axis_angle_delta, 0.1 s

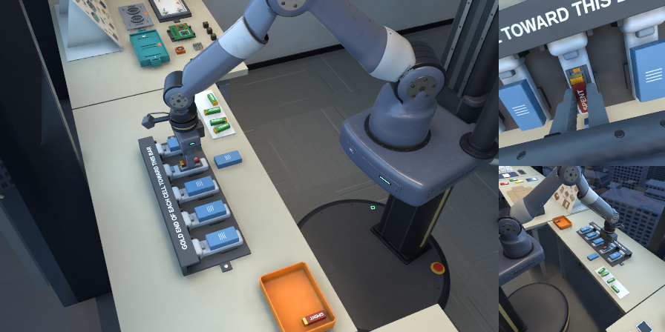R 515 -271 50, -1 0 -100, -20 -98 0, 15. Base. Camera 863 532 933, -38 -57 -73, -83 55 0

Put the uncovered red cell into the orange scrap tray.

position: 0.2 2.8 1.7; gripper: 1.0
base: 0.0 0.0 0.0
